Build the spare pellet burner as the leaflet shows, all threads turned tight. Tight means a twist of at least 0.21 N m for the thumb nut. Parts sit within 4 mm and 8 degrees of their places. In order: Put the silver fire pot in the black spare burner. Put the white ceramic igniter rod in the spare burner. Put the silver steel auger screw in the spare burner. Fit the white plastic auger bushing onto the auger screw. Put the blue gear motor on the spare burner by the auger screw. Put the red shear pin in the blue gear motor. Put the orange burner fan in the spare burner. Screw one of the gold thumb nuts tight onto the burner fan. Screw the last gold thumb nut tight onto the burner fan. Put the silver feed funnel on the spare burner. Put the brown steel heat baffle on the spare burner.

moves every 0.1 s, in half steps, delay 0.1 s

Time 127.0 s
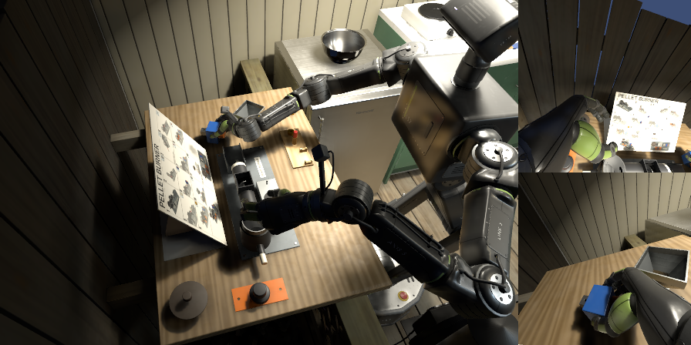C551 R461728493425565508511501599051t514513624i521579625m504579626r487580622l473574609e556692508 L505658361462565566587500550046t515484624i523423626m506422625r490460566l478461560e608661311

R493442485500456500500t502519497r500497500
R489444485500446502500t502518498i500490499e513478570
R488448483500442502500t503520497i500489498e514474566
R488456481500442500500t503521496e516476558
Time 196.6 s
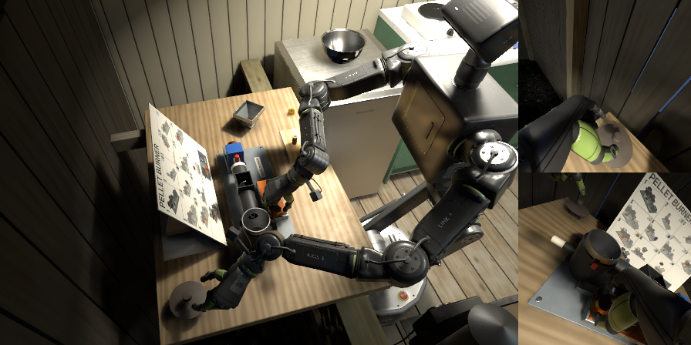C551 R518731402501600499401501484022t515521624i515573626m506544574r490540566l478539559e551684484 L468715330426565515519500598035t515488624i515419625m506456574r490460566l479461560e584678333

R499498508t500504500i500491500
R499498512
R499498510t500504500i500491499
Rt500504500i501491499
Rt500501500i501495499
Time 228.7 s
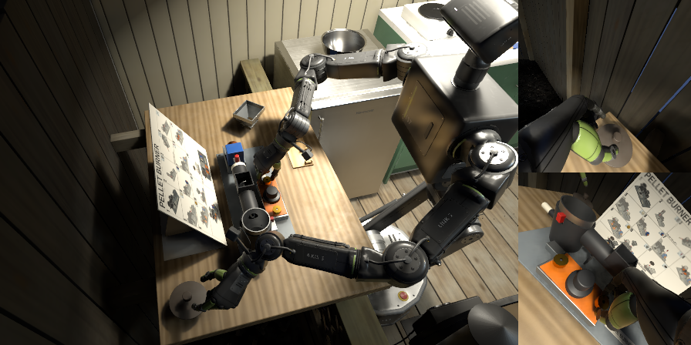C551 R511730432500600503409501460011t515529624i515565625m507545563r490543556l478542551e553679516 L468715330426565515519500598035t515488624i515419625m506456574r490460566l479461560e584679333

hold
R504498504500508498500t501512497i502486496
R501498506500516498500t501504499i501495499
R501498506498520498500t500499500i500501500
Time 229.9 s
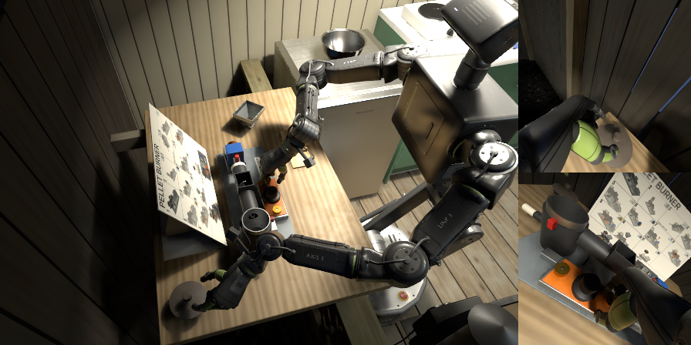C551 R515730430502600500403502475018t515525624i516573626m507543568r490542559l478540553e553680514 L468715329426565515519499598035t515488624i515419625m506456574r490460566l479461560e584679333

R486500559i499493499r500500502l500500502
R466502539i498485498
R450500501i499486498r500500502
R461498470i499497499m500500501r500499503l501500502
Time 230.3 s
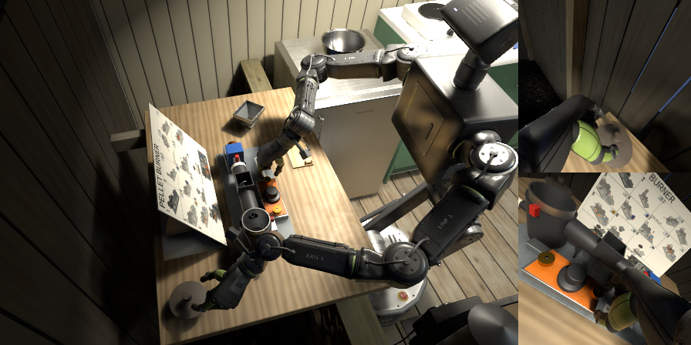C551 R510730438503600501403503476016t515525624i515568625m507543572r490541562l478540556e554680517 L467715331426565515519500598035t515488624i515419625m506456574r490460566l479461560e584679333

R488498455i500502500m500500502r500499503l501499502
R507498452i500503501r500499503l501499502
R516496455t507503501
R537496471t511507501i500504501l500500501
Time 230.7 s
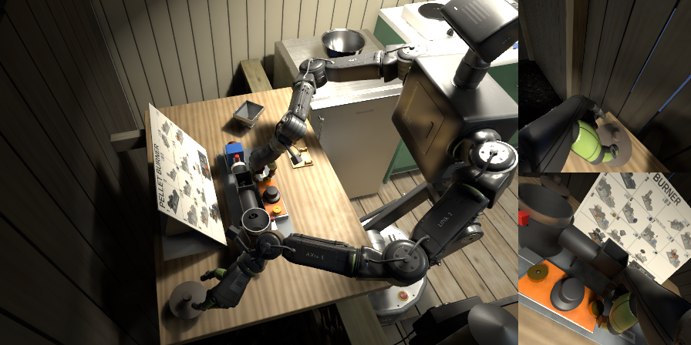C551 R508730430503600501403503476024t507517624i515568625m507543573r490540565l479539558e552680509 L468715331426565515519500598035t515488624i515419625m506456574r490460566l479461560e584679333

R552498501t510510500i500501500e505502515
R541500528t503504499e509498533
R518496546t499500500e510494539
R501498552t497499500
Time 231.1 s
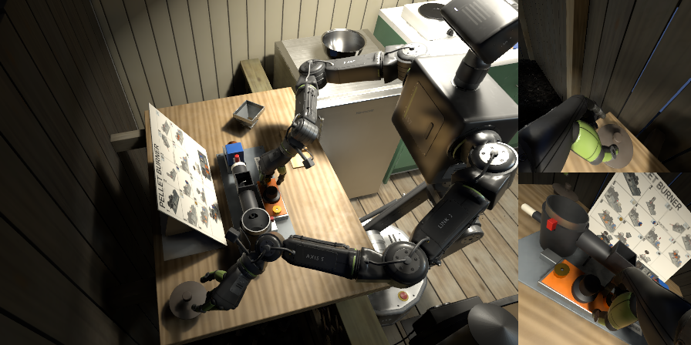C551 R515730430502600500403502475017t518526624i516573626m507543573r490540566l478539559e553680514 L468716329426565515519499598035t515488624i515419625m506456574r490460566l479461560e584679333

R486502559i499493499
R466502535i498485498
R450500499i500487498
R461498470i500497500m500500501
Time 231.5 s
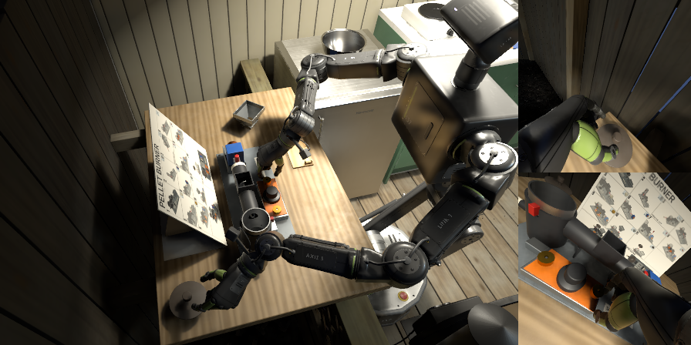C551 R508730437503600501403503476016t515525625i515567625m507543573r490540566l478539559e554680517 L468715331425565515519500598035t515488624i515419625m506456574r490460566l479461560e584679333

R488498457i500502501
R507498452
R517496453t507503500
R537496471t511508500e495500485
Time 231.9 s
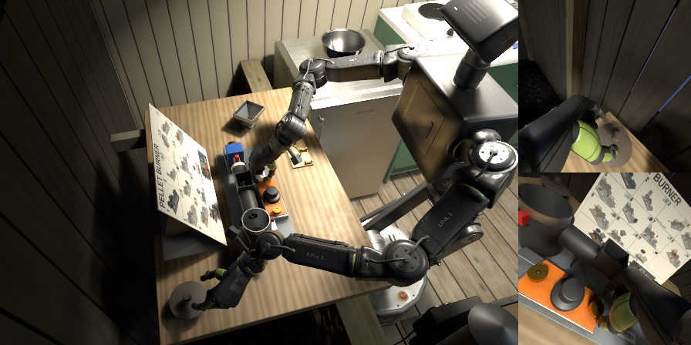C551 R507730430503600501403503476025t507516625i515568626m507543574r490540566l478539559e552680509 L468715331426565515519500598035t515488624i515419625m506456574r490460566l479461560e584679333

R554498503t509511499
R543498530t502504499
R518498546t499500500
R499500552t497498500i499498499
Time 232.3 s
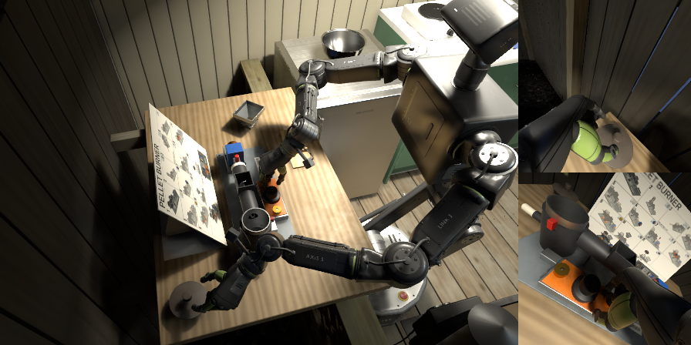C551 R515730430502600500403502475017t517526624i516573626m507544574r490540566l478539559e553681514 L468716329426565515519499598035t515488624i515419625m506456574r490460566l479461560e584679333

R486502559i499493498
R466502537t499499500i499485498
R450498499i500487498
R461496470i499497500
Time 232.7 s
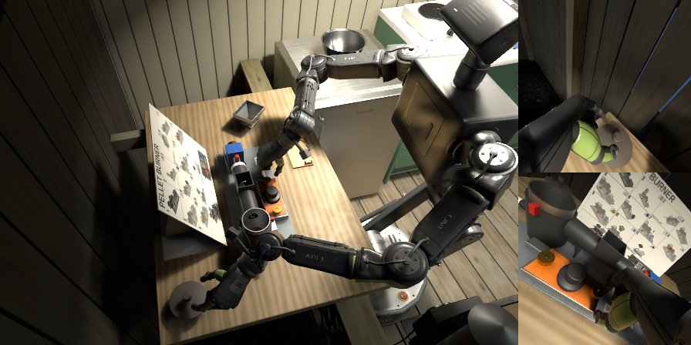C551 R510730438502600501403503476017t515524624i516568625m507544574r490540566l478539559e554680517 L468715331426565515519500598035t515488624i515419625m506456574r490460566l479461560e584679333

R488498457i499502500e484494456
R507500452i500503501
R517498453t506504500
R537496471t510508500
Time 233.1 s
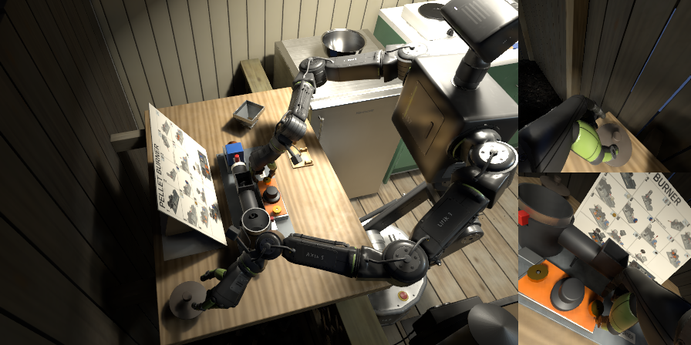C551 R508730430503600501403503476024t508516624i515568625m507543574r490540566l478539559e551680509 L468715331425565515519500598035t515488624i515419625m506456574r490460566l479461560e584679333

R552498503t508511499
R543500530t502503500
R518498546t499500500
R499498552t498498500
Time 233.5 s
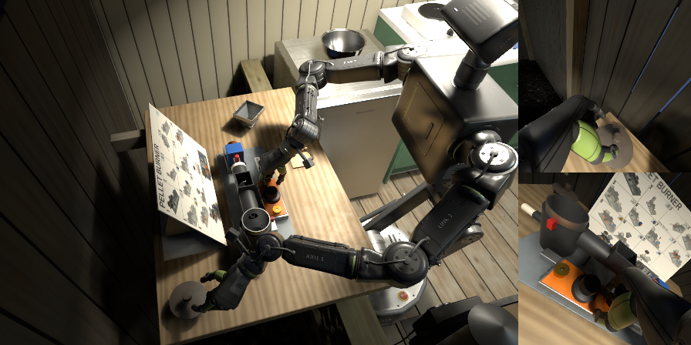C551 R515730430502600500403502475017t517526624i516573626m507544574r490540566l478539559e553681514 L468716329426565515519499598035t515488624i515419625m506456574r490460566l479461560e584679333

R486500559i499494499
R466502537i498486498
R450500499i499487498e488490477
R461498470i499497499
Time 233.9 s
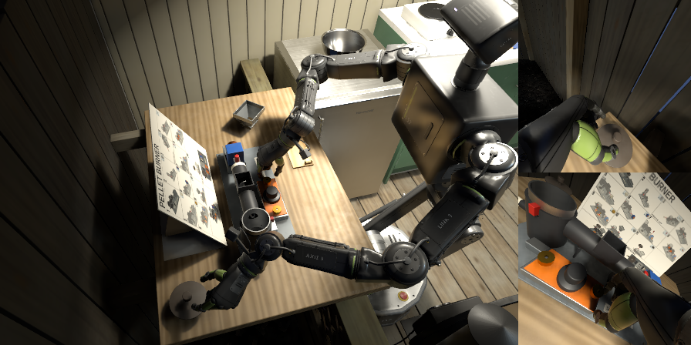C551 R510730438503600501403503476017t515524624i516569625m507544574r490540566l478539559e554680517 L468715331426565515519500598035t515488624i515419625m506456574r490460566l479461560e584679333

R488498457i500501500
R507498452
R517496453
R537496471t510508501i500504501
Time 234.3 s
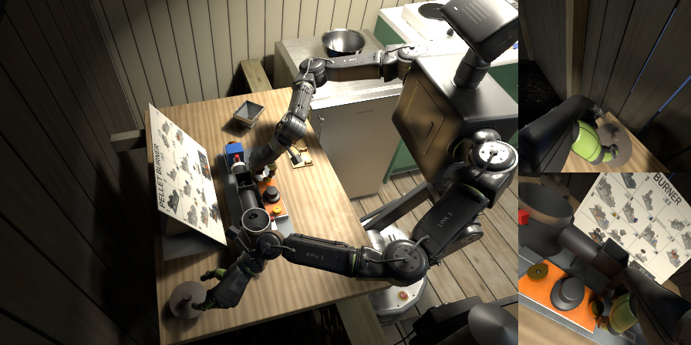C551 R508730429503600501403503476024t510517625i515568625m507544574r490540566l478539559e552680509 L468715331426565515519500598035t515488624i515419625m506456574r490460566l479461560e584679333

R552498503t508511500
R541500530t502504500i500501500
R518496544t499500500e510494539
R501498552t498498500e510488541
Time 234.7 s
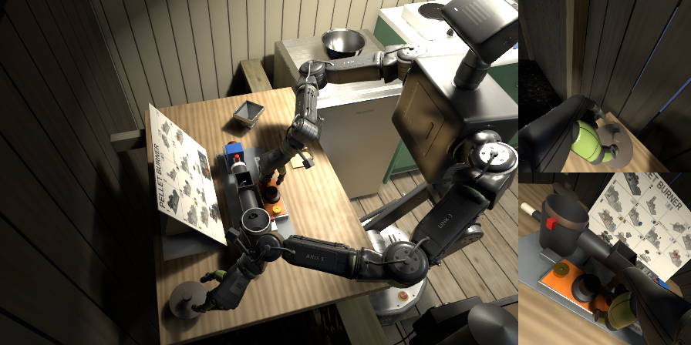C551 R515730430502600500403502475017t517526625i516574626m507544574r490540566l478539559e553681514 L468716329426565515519499598035t515488624i515419625m506456574r490460566l479461560e584679333

R486500557i499492499
R466502535i498485499
R450498499i499487499
R461498470i499497500
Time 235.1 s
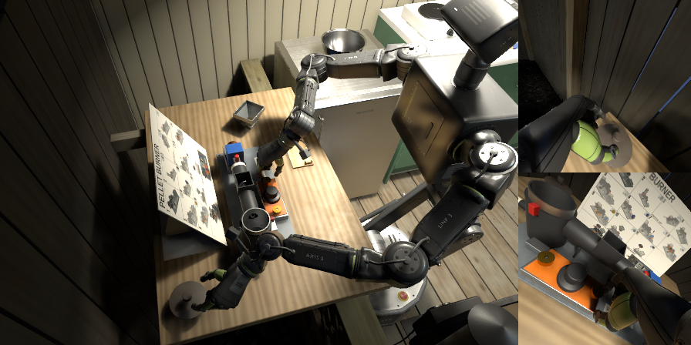C551 R510730438503600501403503476016t515524625i515568625m507544574r490540566l478539559e554679517 L468715331426565515519500598035t515488624i515419625m506456574r490460566l479461560e584679333

R488498457i500501500
R507498452i500503500
R517496453
R537496473t510509499i500503500
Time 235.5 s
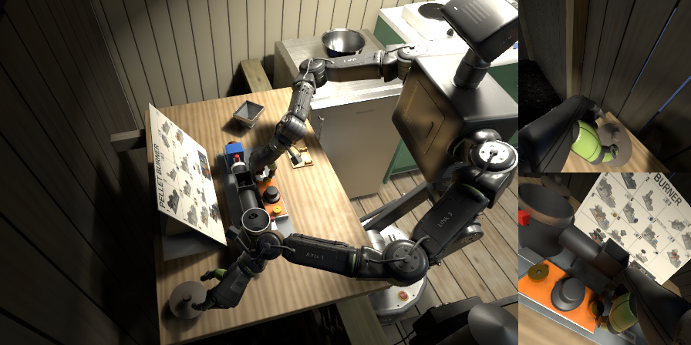C551 R508730429503600501403503475024t510516625i515568625m507544574r490540566l478539559e552680509 L468715330426565515519500598035t515488624i515419625m506456574r490460566l479461560e584679333

R554498503t508511499e505502515
R543500530t502504499
R516496546t499500500
R499498554
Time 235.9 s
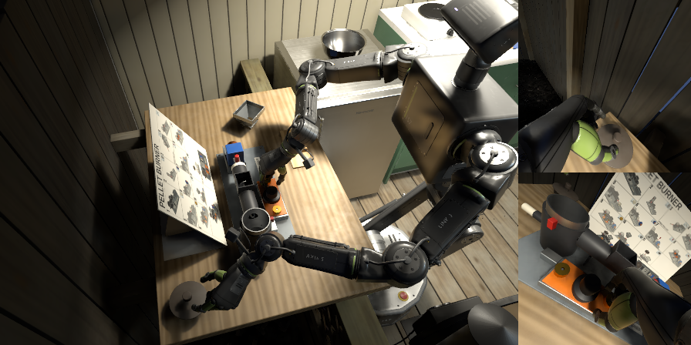C551 R515730430502600500403502474018t517526624i517575626m507544574r490540566l478539559e553680514 L468715329426565515519499598035t515488624i515419625m506456574r490460566l479461560e584679333

R492502560i499493499
R498502542t499499500i498485498
R504498517i500486498
Ri500496499
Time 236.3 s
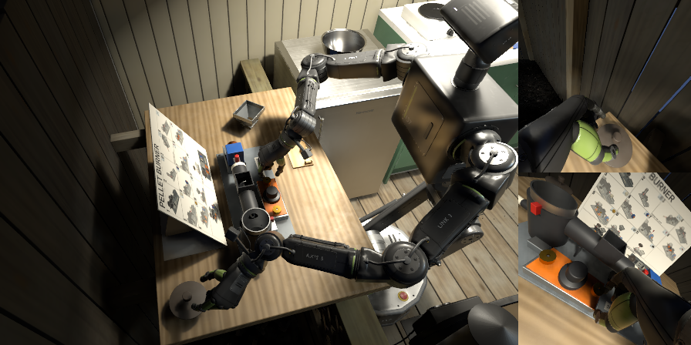C551 R514730439502600501403502476015t515525624i515567625m507543574r490540566l478539559e555680520 L467715331426565515519500598035t515488624i515419625m506456574r490460566l479461560e584679333

Ri500501500
Ri500503501
hold
R500498502
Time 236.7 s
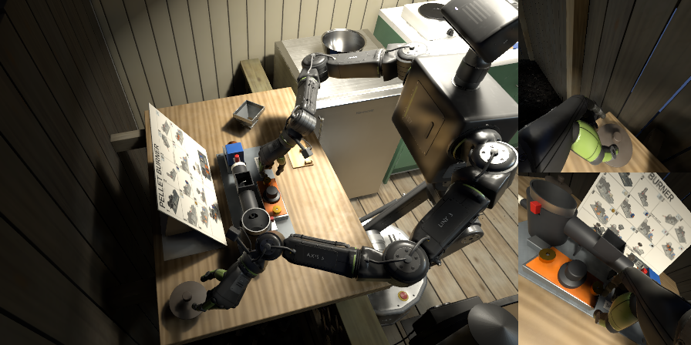C551 R514730438503600501403503476016t515525624i515568625m507544574r490540566l478539559e555680520 L468715330426565515519500598035t515488624i515419625m506456574r490460566l479461560e584679333

R500498502
hold
hold
R471500493
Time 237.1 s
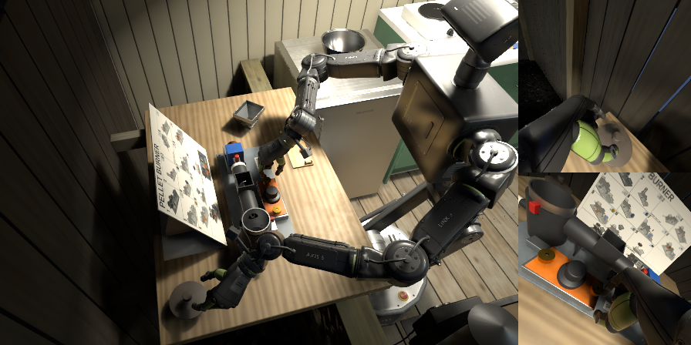C551 R514730438502600501403503476017t515525624i515569625m507544574r490540566l478539559e555680520 L468715330426565515519500598035t515488624i515419625m506456574r490460566l479461560e584679333

R445500483
R459498470
R490498461e484494458
R506496454
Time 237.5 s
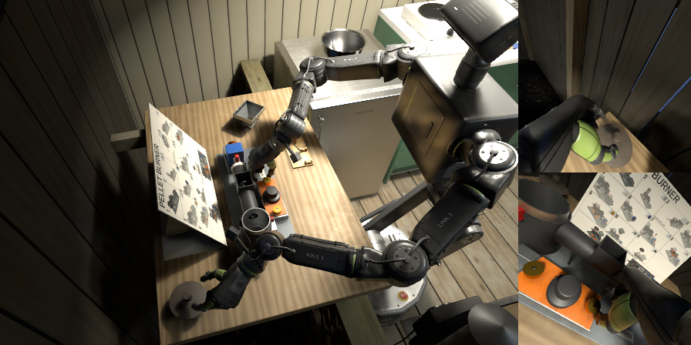C551 R506731433503600502403503477020t508520624i515567625m507543574r490540566l478539559e552679512 L467715330426565515519500598035t515488624i515419625m506456574r490460566l479461560e584679333

R517496451t507504500
R537496465t511506501i500504501
R553498497t512511500i500502500
R544500526t503505500
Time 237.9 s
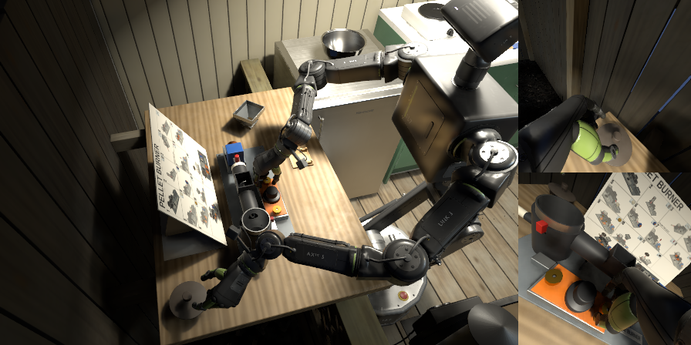C551 R514731428502600501403503475016t518525625i515569626m507544574r490540566l478539559e552680510 L467716329426565515519499598035t515488624i515419625m506456574r490460566l479461560e584679333

R520498544t499500500
R501496552t497499500
R488500557i499494499
R469502531i499486499
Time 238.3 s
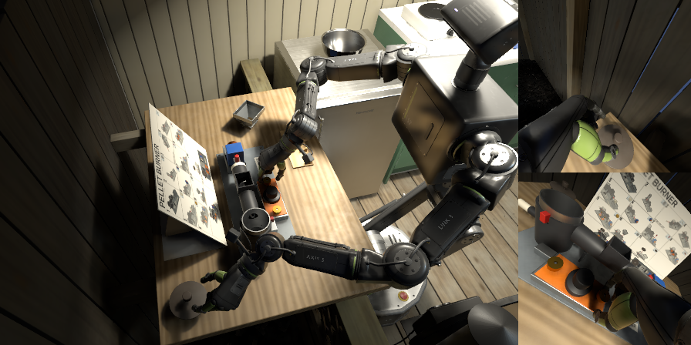C551 R513731437502600501403503475018t515525624i515572626m507544574r490540566l478539559e554680518 L467715330426565515519500598035t515488624i515419625m506456574r490460566l479461560e584679333

R448500497i500489499e488490477
R459496470i500498500
R488498457i500501500
R507498452t501500500i500502500
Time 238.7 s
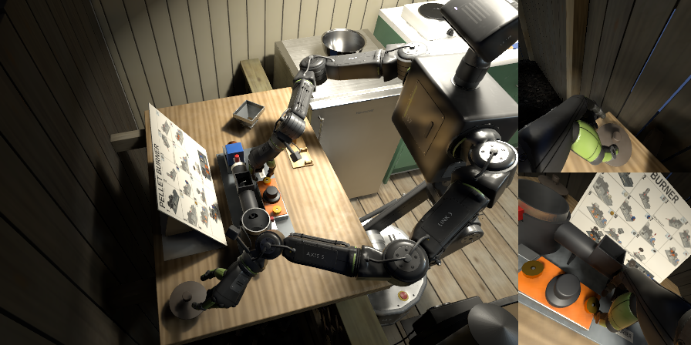C551 R506731433503600502403503476019t508521624i515567625m507544574r490540566l478539559e552679513 L467715330426565515519500598035t515488624i515419625m506456574r490460566l479461560e584679333

R519496454i500502500
R537496467t511506500i500505500
R553498497t511511499
R541500528t503505499i499501500
